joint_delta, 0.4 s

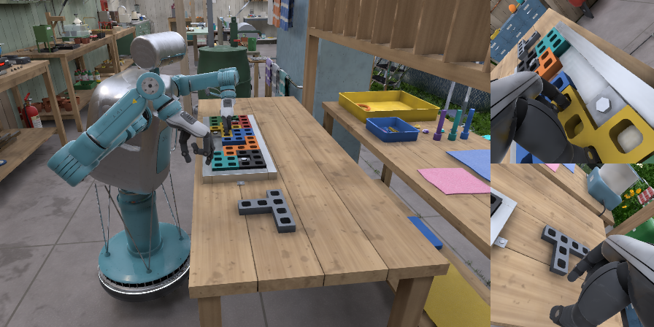R joints 144 100 -83 123 88 -97 31, 417 -460 991, 0 0 -100, 99 -17 0, 25, tips 15 19 124, 15 75 126, 6 43 74. L joints 111 38 -79 127 92 -63 13, 425 26 884, -1 1 -100, -21 98 1, 39, tips 16 -10 125, 16 -83 125, 6 -45 63. Torso joints 122. Base. Camera 617 -1266 1380, -8 89 -44, 100 9 -1

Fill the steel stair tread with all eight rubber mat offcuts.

R487485492482484515506501t500500500i500500500m500500500 L500500500500500499501487t500499500i500501500m500500500 B500500500
